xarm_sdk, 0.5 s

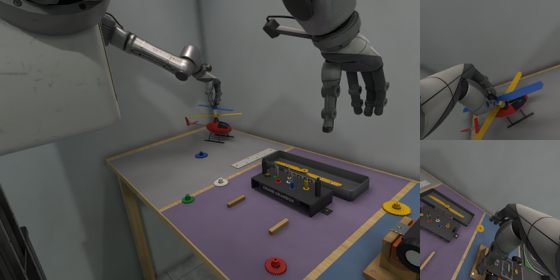R 482 -214 273, 0 0 -100, 100 0 0, 104, tips 9 -10 133, 25 112 135, 7 113 135, -11 113 131. L 678 504 175, -1 0 -100, -94 -33 1, 10, tips 16 -36 134, 25 -61 135, 7 -63 135, -11 -46 60. Base. Camera 37 -474 424, 49 80 -34, 83 -55 -12
right.set_servo_cartesian([482.0, -214.1, 273.1, -179.9, 0.0, 90.0])
right.set_gripper_position(850)
right.move_thumb(8.8, -10.0, 133.1)
right.move_index(24.9, 112.2, 134.9)
right.move_middle(6.5, 112.7, 135.3)
right.move_ring(-11.4, 113.1, 131.3)
left.set_servo_cartesian([677.6, 504.2, 174.7, 179.3, 0.4, -70.6])
left.set_gripper_position(82)
left.move_thumb(16.2, -35.8, 133.7)
left.move_index(25.3, -61.2, 135.3)
left.move_middle(6.6, -62.8, 134.8)
left.move_ring(-10.7, -46.5, 60.4)
base.move(0.0, 0.0, 0.0)

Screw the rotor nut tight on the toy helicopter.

right.set_servo_cartesian([483.0, -214.0, 272.8, -179.9, 0.0, 90.0])
left.set_servo_cartesian([677.5, 505.7, 176.2, 179.6, -0.2, -93.4])
left.set_gripper_position(97)
left.move_thumb(16.2, -34.9, 133.6)
left.move_index(24.6, -61.7, 135.4)
left.move_middle(6.6, -63.9, 134.9)
left.move_ring(-10.6, -46.3, 60.5)
base.move(0.0, 0.2, 0.0)
